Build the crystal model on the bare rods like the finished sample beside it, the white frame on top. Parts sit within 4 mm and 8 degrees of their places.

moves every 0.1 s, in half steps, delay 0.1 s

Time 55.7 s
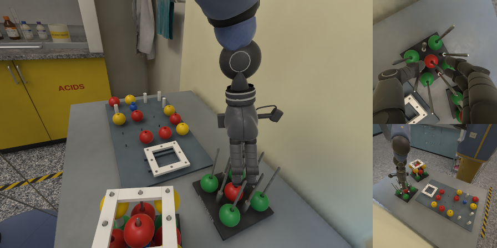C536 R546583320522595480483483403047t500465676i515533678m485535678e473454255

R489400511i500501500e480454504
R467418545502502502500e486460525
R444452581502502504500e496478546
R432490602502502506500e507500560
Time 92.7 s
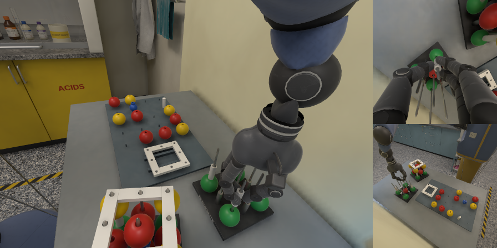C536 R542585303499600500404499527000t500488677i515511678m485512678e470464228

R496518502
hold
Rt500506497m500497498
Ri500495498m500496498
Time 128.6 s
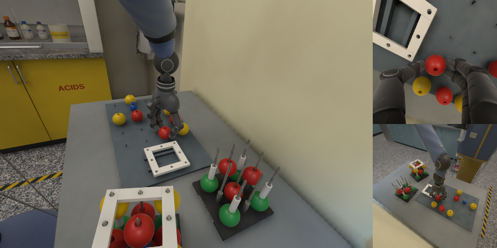C536 R492606381500600500420500560044t500466677i515533678m485533679e479465286

Rt500505497i500498498m500496498
Rt500510496i500495498m500493497
R498488500m500493498
R498470500i500493499m500492498
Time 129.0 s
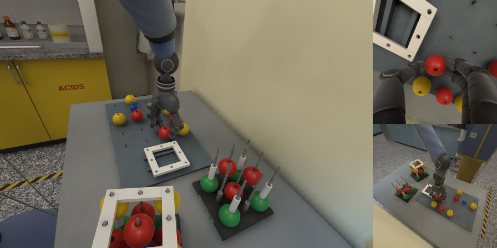C536 R492606381500600500420500560042t500468676i515532678m485532678e479465286

R500444498502498500500
R503420490500496500500e486454477
R518408469500492500500e481442463
R534410445500484500500
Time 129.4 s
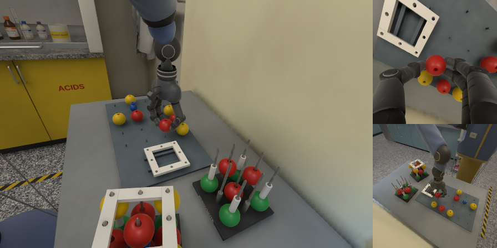C536 R493593379501600501419500559042t500468676i515531678m485532678e477459283

R550418422500478500500
R557428411498476500500
R559434409498476500500e490490419
R557436411498474500500e490496421
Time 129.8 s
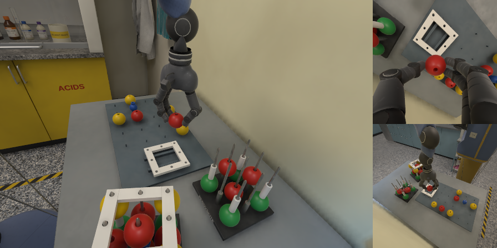C536 R504577362501600501411500545042t500468676i515531678m485532678e472448267

R559438407498474500500e484486429
R559440407498474500500e477472442
R561450405498474500500e478478446
R565458403498472498500e480484449
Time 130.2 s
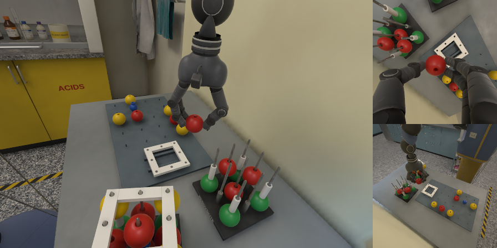C536 R517565342500600501404500527042t500468676i515531678m485532678e468444251

R564470401498472498500e484490455
R563482403498474500500e494512452
R552492418498478500500e503532456
R537498439498482498500
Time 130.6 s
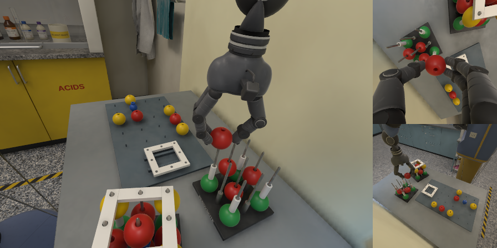C536 R531560321499600501400499508042t500468676i515531678m485532678e464442239

R521498464498488498500
R509496485
R502496496
hold
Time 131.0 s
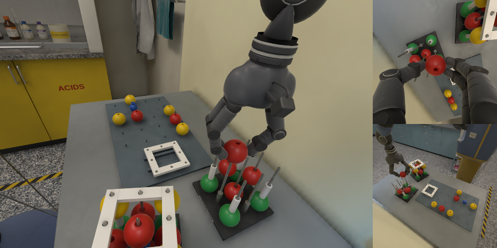C536 R536561314500600500400500501042t500468676i515531678m485532678e464445235

hold
hold
hold
hold
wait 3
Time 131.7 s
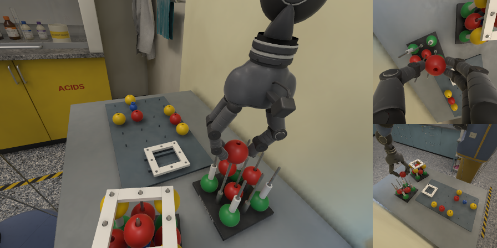C536 R536561314500600500400500501042t500468676i515531678m485532678e464445235

hold
R496504502500502500500
R494514502500504500500
R496522502
R498526502
R498540500
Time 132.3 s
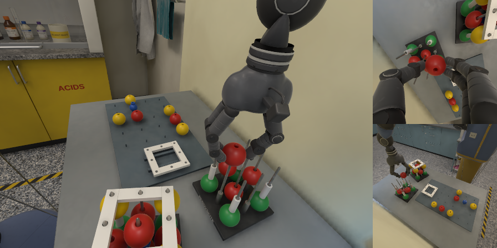C536 R536564314500600500400500502042t500468676i515531678m485532678e465447235

R496556500
R496568500e524558494
R498574500e525568492
R498574500
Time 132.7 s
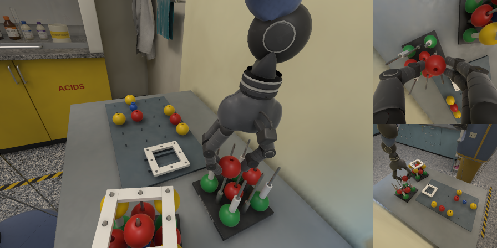C536 R536575314500600500400500502041t500468676i515531678m485532678e468454234

R496568502
R496550502
R496532502e512538497
R498514500
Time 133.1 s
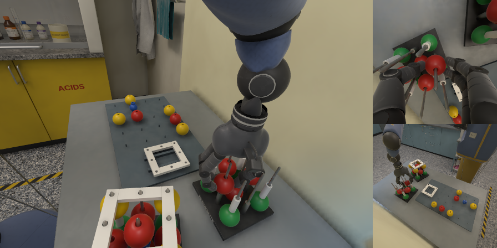C536 R536590314500600500400500502041t500468676i515531678m485532678e472463234

hold
hold
hold
Rt500504499i500496499m500496499
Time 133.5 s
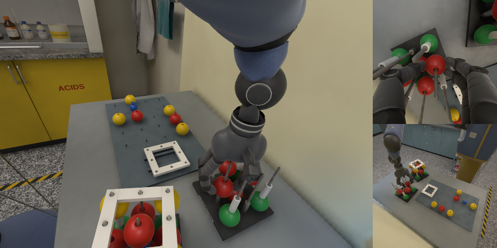C536 R536592314500600500400500502041t500468676i515531678m485532678e473466233

R496494500t500501500i500499500m500499500
Rt500498500i500502500m500502500
R496488502t500498500i500503500m500503500
R498470502t500497500i500504500m500504500
R498444502t500495500i500506500m500505500
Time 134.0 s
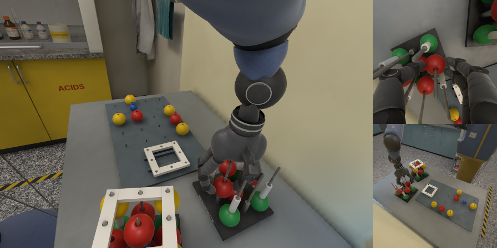C536 R536592314500600500400500502044t500466676i515532678m485533678e472466233

R496414502t500495500
R496394502m500503500
R496386504e482448505
R491392515500498500500e483446515
